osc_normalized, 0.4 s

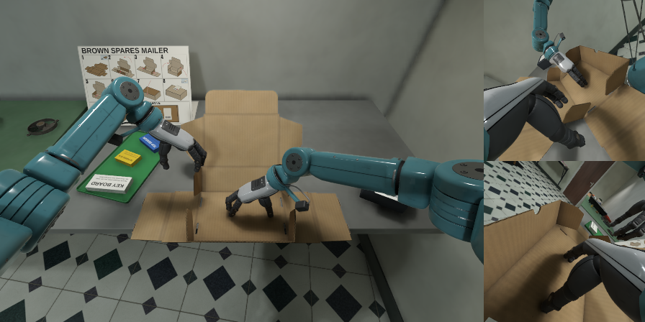R 508 -26 816, 1 2 -100, 5 100 2, 94, tips 15 -8 124, 21 102 126, 6 101 125. L 583 155 926, 0 1 -100, 4 100 1, 67, tips 15 1 124, 21 -81 125, 4 -81 125. Base. Head 0 45. Camera 143 0 1378, 71 0 -70, 0 -100 0

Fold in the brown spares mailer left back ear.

[0.000, 0.000, 0.000, 0.000, 0.000, 0.000, -0.99, 0.000, 0.000, 0.000, 0.000, 0.000, 0.000, 0.000, 0.000, 0.000, -0.003, -0.098, -0.093, -0.004, 0.000, -0.018, 0.21, 0.000, -0.096, 0.000, 0.000, 0.042, 0.000, 0.000, 0.036, 0.001, 0.000, 0.000, 0.000, 0.000, 0.000]
